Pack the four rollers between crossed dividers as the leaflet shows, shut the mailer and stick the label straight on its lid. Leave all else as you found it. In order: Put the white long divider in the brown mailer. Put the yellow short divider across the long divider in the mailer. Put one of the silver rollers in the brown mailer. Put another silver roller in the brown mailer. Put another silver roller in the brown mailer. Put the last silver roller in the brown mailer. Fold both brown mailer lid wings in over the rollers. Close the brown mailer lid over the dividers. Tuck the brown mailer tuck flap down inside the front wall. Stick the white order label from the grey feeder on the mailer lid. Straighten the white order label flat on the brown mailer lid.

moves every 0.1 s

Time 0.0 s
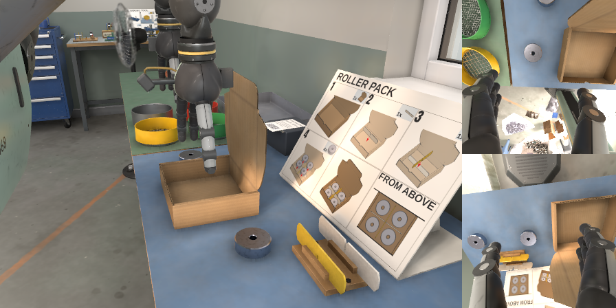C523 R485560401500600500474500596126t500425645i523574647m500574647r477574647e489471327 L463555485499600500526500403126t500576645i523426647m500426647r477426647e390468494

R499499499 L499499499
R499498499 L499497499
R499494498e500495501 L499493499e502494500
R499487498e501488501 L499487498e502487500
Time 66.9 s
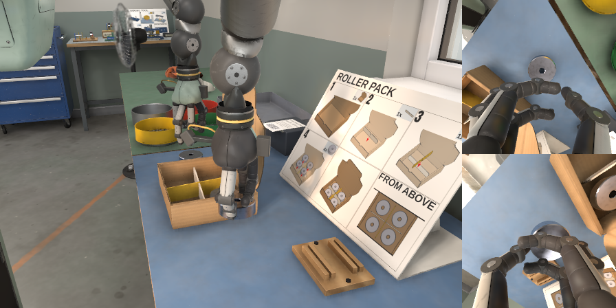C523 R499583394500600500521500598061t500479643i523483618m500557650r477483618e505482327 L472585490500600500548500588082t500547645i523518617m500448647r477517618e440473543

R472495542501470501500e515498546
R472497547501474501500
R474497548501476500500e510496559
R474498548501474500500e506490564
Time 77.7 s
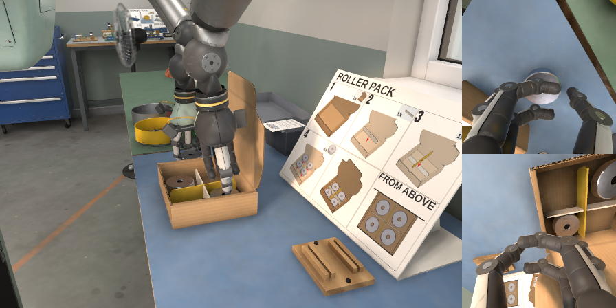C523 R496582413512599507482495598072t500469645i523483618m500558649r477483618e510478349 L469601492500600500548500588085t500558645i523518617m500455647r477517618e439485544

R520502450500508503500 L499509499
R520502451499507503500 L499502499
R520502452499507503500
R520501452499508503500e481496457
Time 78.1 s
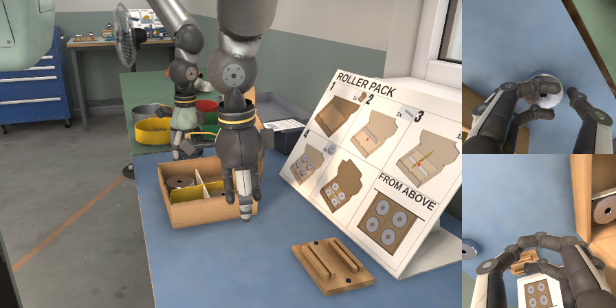C523 R506583391508600505494495600072t500469645i523483618m500558649r477483618e503479324 L469602492500600500548500588085t500558645i523518617m500455647r477517618e439487543

R521501451499508503500e478495459
R521502452499508502500e478499464
R520502451499508502500e478500468
R520501451499508503500
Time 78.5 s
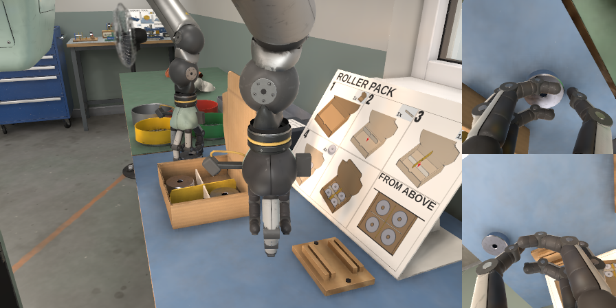C523 R515584370504600503507496600072t500469645i523483618m500558649r477483618e493477306 L469602492500600500548500588085t500558645i523518617m500455647r477517618e439487543

R521501452499508502500
R520502453498507502500
R518501457498506502500
R515501464499506502500
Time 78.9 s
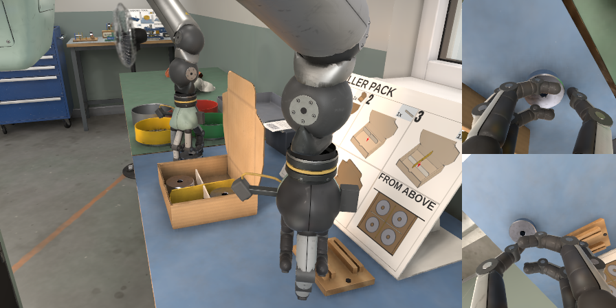C523 R524585350500600501517499599072t500469645i523483618m500558649r477483618e484478297 L469602491500600500548500588085t500558645i523518617m500455647r477517618e439486543

R511500473499505501500
R507500482499503500500
R503499492
R500499498
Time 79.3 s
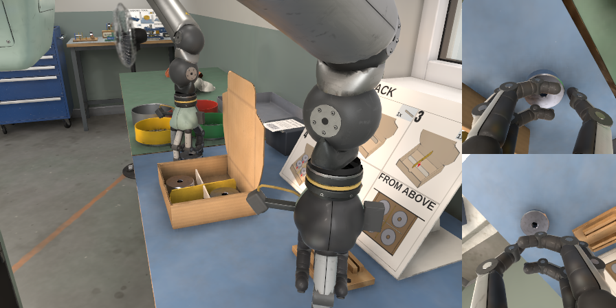C523 R527585343500600501521499598072t500469645i523483618m500558649r477483618e482479295 L469602492500600500548500588085t500558645i523518617m500455647r477517618e439486543

hold
hold
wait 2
R498499502 L499499501
L499500502
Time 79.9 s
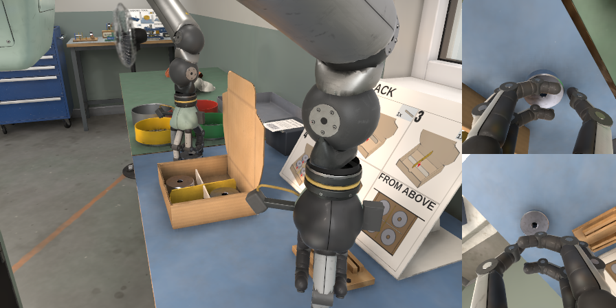C523 R527585343500600501521499598072t500469645i523483618m500558649r477483618e482479295 L469602492500600500548500588085t500558645i523518617m500455647r477517618e439486543

hold
R499499501e503496503
hold
hold
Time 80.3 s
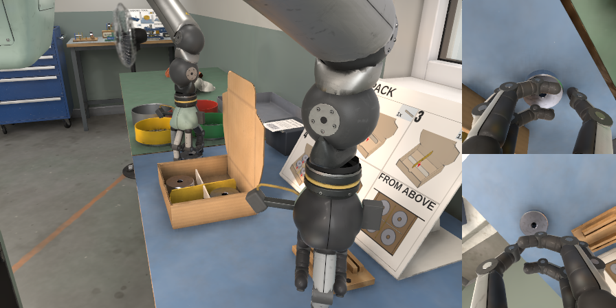C523 R527585343500600501521499598072t500469645i523483618m500558649r477483618e482477295 L469602492500600500548500588085t500558645i523518617m500455647r477517618e439486543

Lt500477500m500515500
Lt500469500m500512502
Lm500517499
Lt500471496m500518497
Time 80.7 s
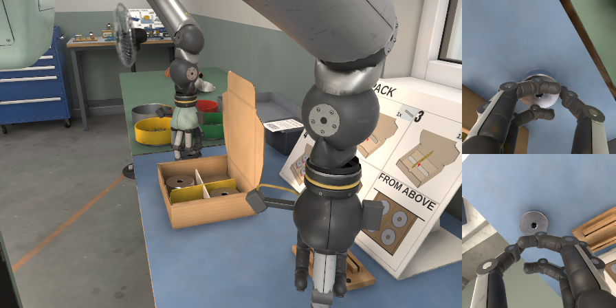C523 R527585343500600501521499598072t500469645i523483618m500558649r477483618e482478295 L469602492500600500548500588062t500540646i523518617m500461648r477517618e439486544

Lt500468492m500520497
Lt500467491
Lt500467490
Lt500468488
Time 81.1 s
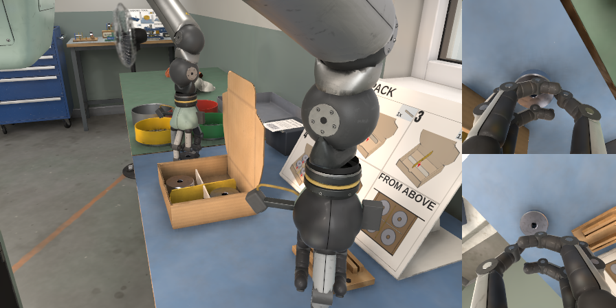C523 R527585343500600501521499598072t500469645i523483618m500558649r477483618e482478295 L469602492500600500548500588061t500530645i523518617m500451648r477517618e439486544

Lt500468487m500528497
Lt500469487
hold
hold
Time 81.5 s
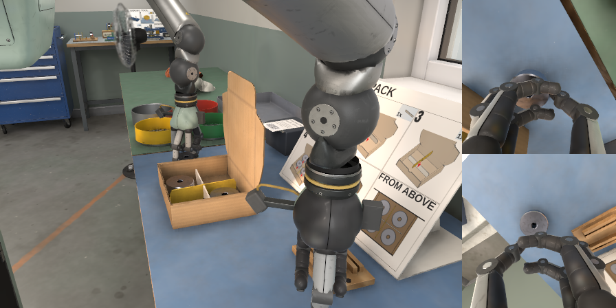C523 R527585343500600501521499598072t500469645i523483618m500558649r477483618e482478295 L469603492500600500548500588061t500524643i523518617m500445647r477517618e439486544

L498487499
L499475498
L501467494
L501462489
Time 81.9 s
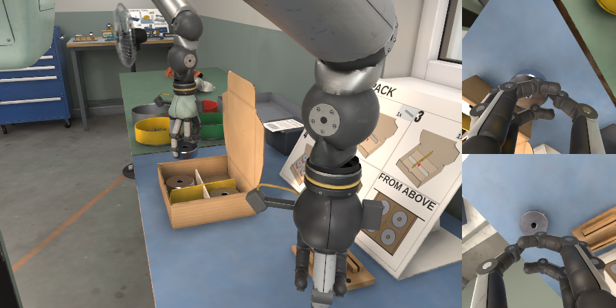C523 R527585343500600501521499598072t500469645i523483618m500558649r477483618e482478295 L469592490500600500548500588061t500522643i523518617m500444648r477517618e438482544

L502460480
L503463471500499500500
L504473462e528485477
L505483455499499501500e534491469
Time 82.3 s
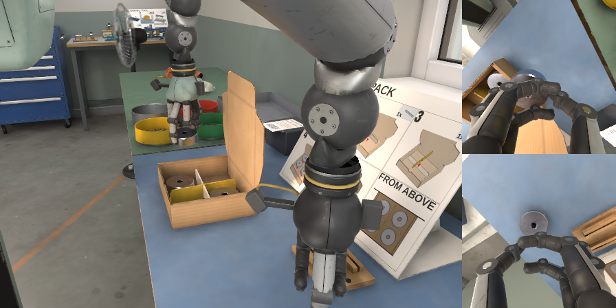C523 R527585343500600501521499598072t500469645i523483618m500558649r477483618e482478295 L471579476500600501547499588061t500522643i523518617m500444648r477517618e446474539

L505491451499499501500e536497464
L506497450499499500500
L505502451499499500500
L505504452499499500500
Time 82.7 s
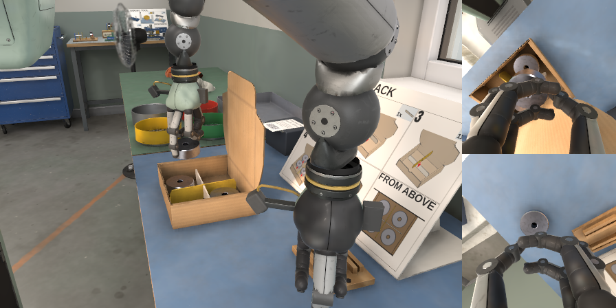C523 R527585343500600501521499598072t500469645i523483618m500558649r477483618e482477295 L474579454500600501545500589061t500522643i523518617m500444648r477517618e461476521

L504505453499499500500
L504505454
L503505459499499500500e517508461
L503504466e513506465
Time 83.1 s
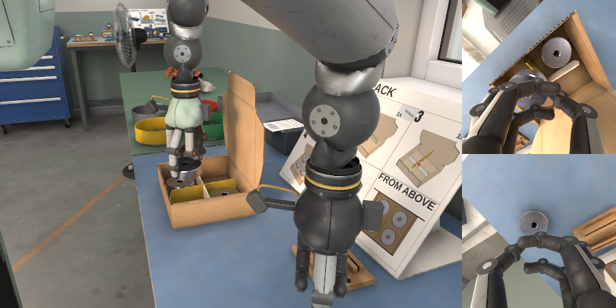C523 R527585343500600501521499598072t500469645i523483618m500558649r477483618e482478295 L476583435500600501544500590061t500522643i523518617m500444648r477517618e471480503

L502502476e508506475
L501500484e504505486
L500499493e502500493
hold
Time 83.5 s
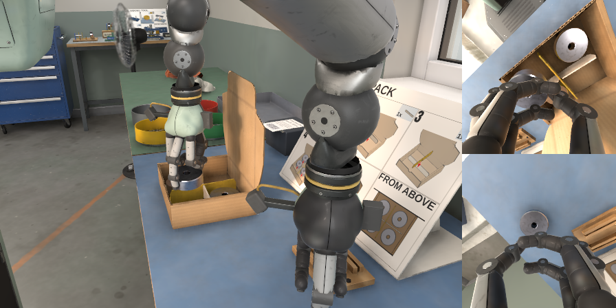C523 R527585343500600501521499598072t500469645i523483618m500558649r477483618e482478295 L477584429500600500544500590061t500522643i523518617m500444648r477517618e473482495

hold
hold
L499507502
L499516503499501500500
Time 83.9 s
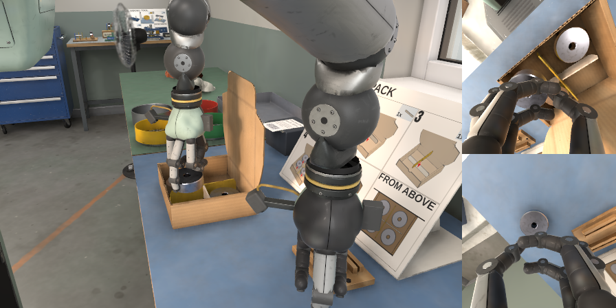C523 R527585343500600501521499598072t500469645i523483618m500558649r477483618e482478295 L477587429500600500544500590061t500522643i523518617m500443648r477517618e473483495

L499520503
L499520502
L498517501
L498515501
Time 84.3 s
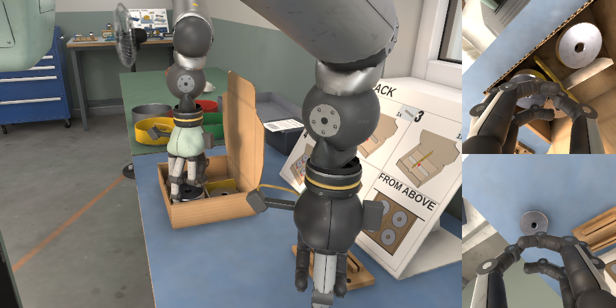C523 R527585343500600501521499598072t500469645i523483618m500558649r477483618e482478295 L477596430500600500545500589061t500522643i523518617m500443648r477517618e473489495

L500509503
L502503506
L501500505
L499500501
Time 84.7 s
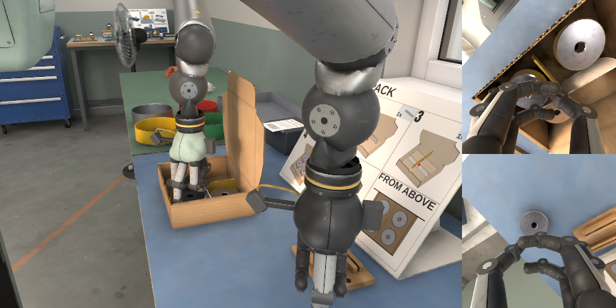C523 R527585343500600501521499598072t500469645i523483618m500558649r477483618e482478295 L478599431500600500545500589061t500522643i523518617m500443648r477517618e472491496

L497501498
L496502496
L497504496
L497505497
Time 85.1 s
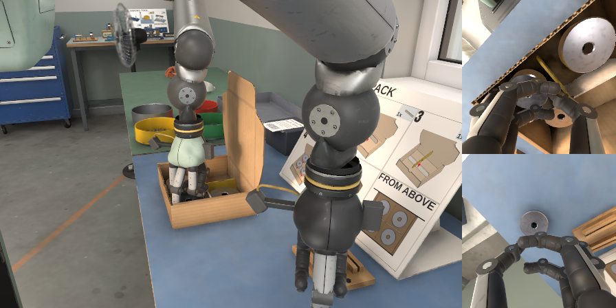C523 R527585343500600501521499598072t500469645i523483618m500558649r477483618e482478295 L477601430500600500545500590061t500522643i523518617m500443648r477517618e472493494

L498503499
hold
hold
Lt500508500m500507501
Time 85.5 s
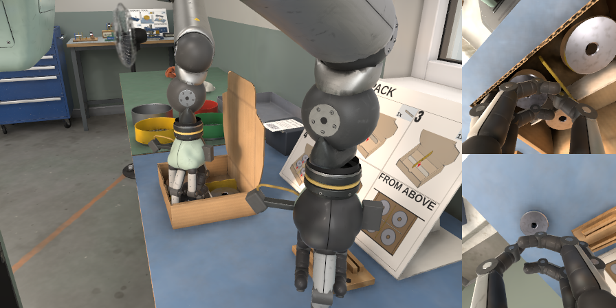C523 R527585343500600501521499598072t500469645i523483618m500558649r477483618e482478295 L477602429500600499545501589061t500522643i523518617m500443647r477517617e472494494

Lt500514500m500501500
Lt500518499
hold
L499501501501500499500t500501500m500501500
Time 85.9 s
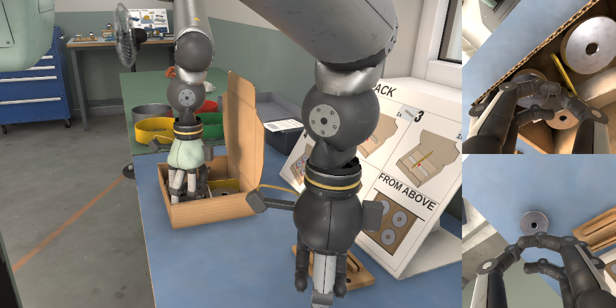C523 R527585343500600501521499598072t500469645i523483618m500558649r477483618e482478295 L477602429500600499545501589078t500538642i523518617m500442647r477517617e472494494

Lt500493500m500501500
L499500501500500500500t500491500
Lt500493500
hold
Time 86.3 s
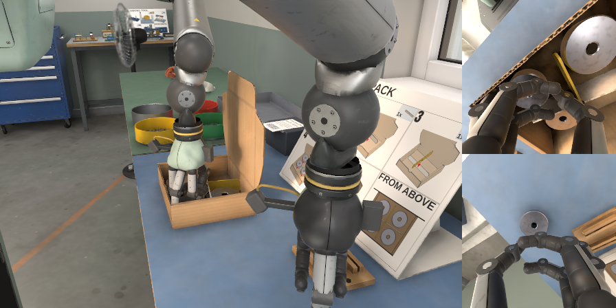C523 R527585343500600501521499598072t500469645i523483618m500558649r477483618e482478295 L477602429500600500545500589070t500530643i523518617m500442647r477517617e472494493

hold
L499487501
L500476503500499500500
L503474507500494498500
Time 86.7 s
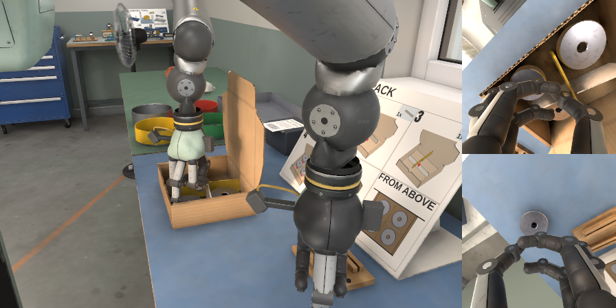C523 R527585343500600501521499598072t500469645i523483618m500558649r477483618e482478295 L478596430501600500543500590068t500528643i523518617m500443647r477517617e472491495

L505480512499488497500t500501501e498485513
L509488518498481496500t500502502
L513495523497475494500
L514498524496472493500
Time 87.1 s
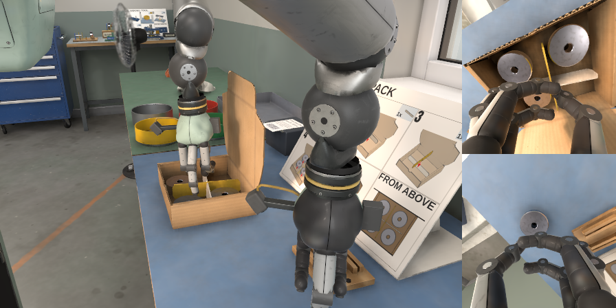C523 R527585343500600501521499598072t500469645i523483618m500558649r477483618e482478295 L483591438509600498512501599069t500530644i523518617m500443647r477517617e470487504

L514499525496472494500t500501501
L513499522495474494500
L511501519495477494500
L507507514497485496500
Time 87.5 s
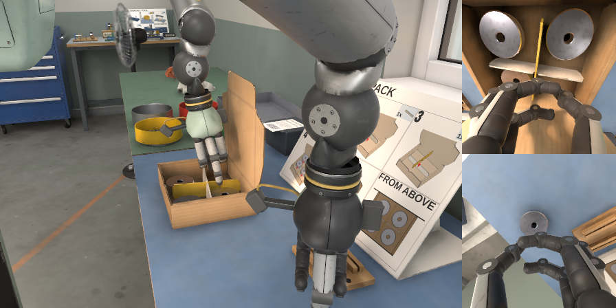C523 R527585343500600501521499598072t500469645i523483618m500558649r477483618e482478295 L489592447518598496476508597070t500531645i523518617m500443647r477517617e464490515

L503512508498492498500
L501514504
L498514501e500506498
L493508499
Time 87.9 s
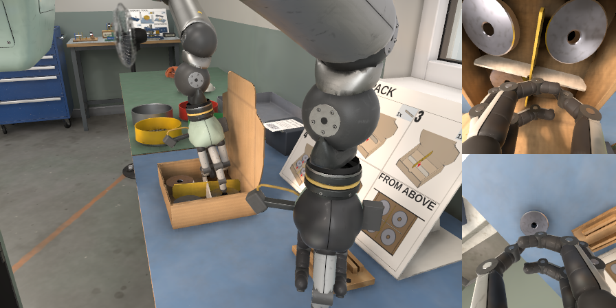C523 R527585343500600501521499598072t500469645i523483618m500558649r477483618e482478295 L489598448519598496472510596070t500531645i523518617m500443647r477517617e463494516

L487501497
L484499496
R498498501 L486499496
L492498498
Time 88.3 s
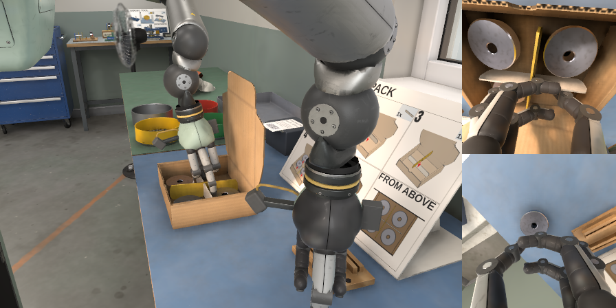C523 R527585343500600501521499598072t500469645i523483618m500558649r477483618e482478295 L484598446520598496472510596070t500531645i523518617m500443647r477517617e463495516

L497495500
L498488501
L497481502
L495473503
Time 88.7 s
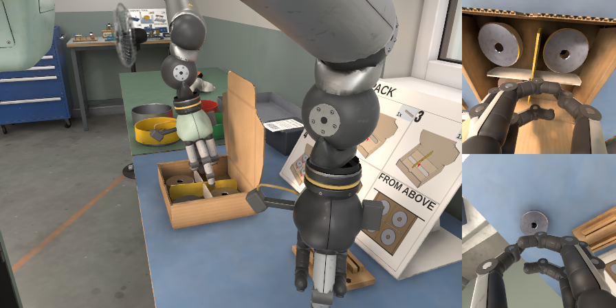C523 R527585343500600501521499598072t500469645i523483618m500558649r477483618e482478295 L483592447520598496472510596070t500531645i523518617m500443647r477517617e463492517

L492468503
L492473503
L494481503e500485500
L497491502
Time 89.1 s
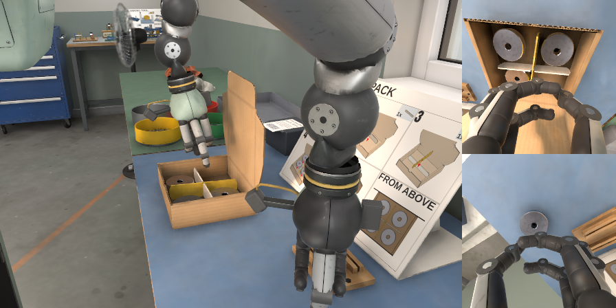C523 R527585343500600501521499598072t500469645i523483618m500558649r477483618e482478295 L480582448520598496472510596070t500531645i523518617m500443647r477517617e463484519

hold
hold
Rt500479500m500494499 L498499500
Rt500474500
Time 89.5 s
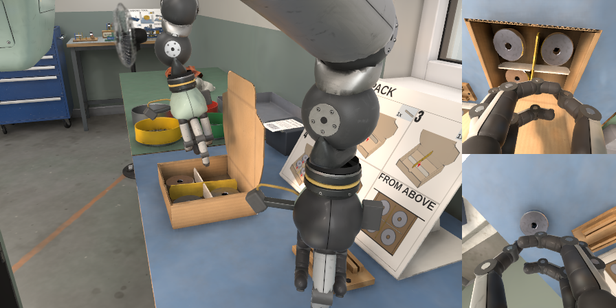C523 R527585343500600501521499598076t500460645i523483618m500554649r477483618e482478295 L480581448519598496472510596070t500531645i523518617m500443647r477517617e463484519

Rm500494499
Rm500494499
Rm500494499
Rm500495499
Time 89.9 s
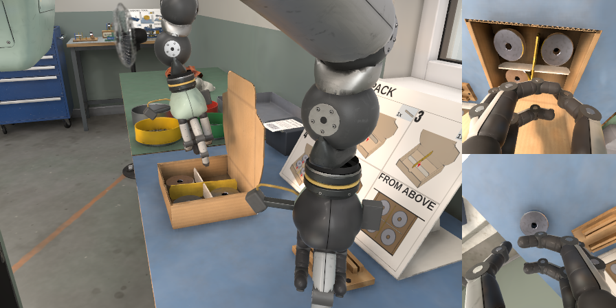C523 R527585343500600501521499598085t500443645i523483618m500546647r477483618e482478295 L480581448519598496472510596070t500531645i523518617m500443647r477517617e463484519

hold
Rm500498499
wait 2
R495512500
R491526500
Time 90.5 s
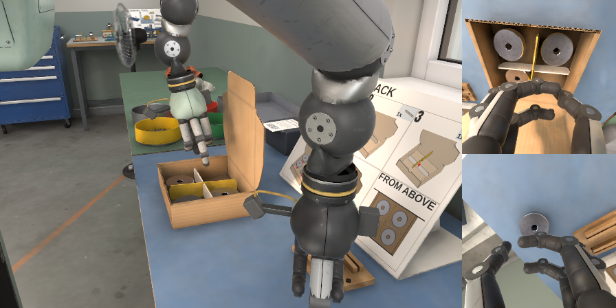C523 R526589343500600501521500598083t500443645i523483618m500544646r477483618e482479295 L480581448519598496472510596070t500531645i523518617m500443647r477517617e463484519

R491531500
R495529500
R497523500
R498517500
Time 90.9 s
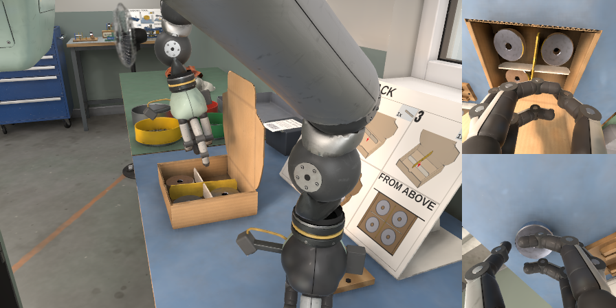C523 R524601343500600501521499598083t500443645i523483618m500544646r477483618e485484297 L480581448519598496472510596070t500531645i523518617m500443647r477517617e463484519

R499509500
hold
hold
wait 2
Rt500514500m500490500
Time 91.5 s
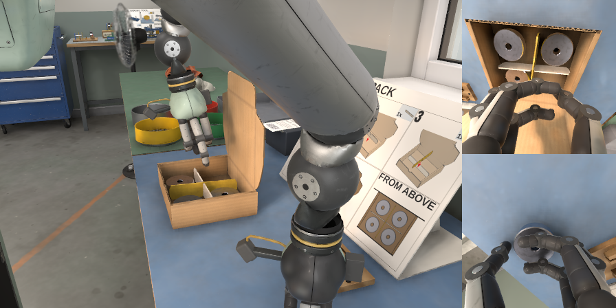C523 R524603343500600501521499598083t500443645i523483618m500544646r477483618e485485298 L480581448519598496472510596070t500531645i523518617m500443647r477517617e463484519

Rt500531500m500487501
Rm500483499
Rt500528498m500484498
Rt500530495m500481497
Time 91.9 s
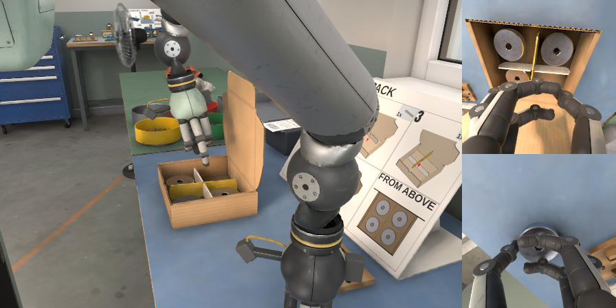C523 R524603343500600501521499598062t500460646i523483618m500540647r477483618e485485298 L480581448519598496472510596070t500531645i523518617m500443647r477517617e463484519

Rt500532491
Rt500533490
Rt500533489
Rt500532487
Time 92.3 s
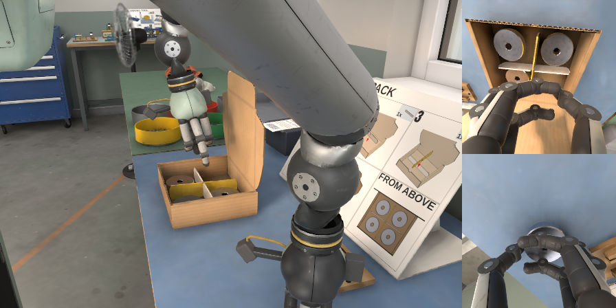C523 R524603343500600501521499598061t500471645i523483618m500550647r477483618e485485298 L480581448519598496472510596070t500531645i523518617m500443647r477517617e463484519

Rt500532486
hold
hold
R498485502 L496492508494494499500t500496500i500461529m500501499r500462529
